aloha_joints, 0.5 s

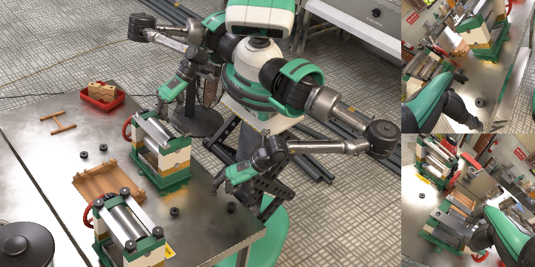R joints 105 30 -80 126 66 -99 92, 407 -1 200, 0 2 -100, 100 -1 0, 18, tips 14 29 124, 23 62 126, 6 63 125, -10 43 56, -22 41 51. L joints 114 108 -112 139 85 -53 -4, 360 290 77, -1 0 -100, -83 56 0, 96, tips 15 12 123, 24 -106 124, 6 -106 125, -10 -40 66, -22 -39 60. Torso joints 239. Base. Camera 1174 1072 1183, -50 -60 -62, -80 60 7
[1.982, 1.892, -1.948, 2.418, 1.478, -0.922, -0.070, 1.00, 0.015, 0.012, 0.123, 0.024, -0.106, 0.124, 0.006, -0.106, 0.125, -0.010, -0.040, 0.066, -0.022, -0.039, 0.060, 1.839, 0.529, -1.403, 2.191, 1.158, -1.732, 1.610, 0.19, 0.014, 0.029, 0.124, 0.023, 0.062, 0.126, 0.006, 0.063, 0.125, -0.010, 0.043, 0.056, -0.022, 0.041, 0.051, 0.239, 0.000, 0.000, 0.000]

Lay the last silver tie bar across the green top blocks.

[1.982, 1.892, -1.948, 2.419, 1.478, -0.922, -0.070, 1.00, 0.015, 0.013, 0.123, 0.023, -0.107, 0.124, 0.006, -0.106, 0.126, -0.010, -0.040, 0.066, -0.021, -0.039, 0.060, 1.827, 0.529, -1.416, 2.196, 1.140, -1.724, 1.616, 0.03, 0.019, 0.058, 0.113, 0.021, 0.047, 0.121, 0.005, 0.051, 0.119, -0.010, 0.042, 0.056, -0.021, 0.041, 0.051, 0.239, 0.000, 0.000, 0.000]
